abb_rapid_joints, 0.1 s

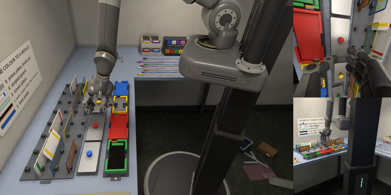R joints -17 53 2 119 8 -7 -10, 525 162 98, 22 9 -97, 90 38 24, 25, tips 0 -25 176, 30 23 178, 0 23 178, -30 23 178. Torso joints 990. Base. Camera 82 784 712, 24 -77 -59, -95 -32 4
MoveAbsJ [-16.6,53.0,2.2,119.0,8.2,-6.7,-9.9], vmax, fine, tool0;
g_MoveTo 24.5;
Set_thumb [0.0,-25.2,175.9];
Set_index [30.3,23.1,178.1];
Set_middle [0.0,22.7,177.8];
Set_ring [-30.3,22.9,177.8];
Set_torso [989.7];
Set_base [0.0,0.0,0.0];

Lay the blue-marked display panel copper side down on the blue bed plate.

MoveAbsJ [-11.5,53.9,2.3,112.8,3.2,1.4,-14.0], vmax, fine, tool0;
g_MoveTo 24.7;
Set_thumb [0.0,-25.1,176.0];
Set_index [30.3,23.7,178.3];
Set_ring [-30.3,22.5,177.7];
Set_base [0.1,0.0,0.0];
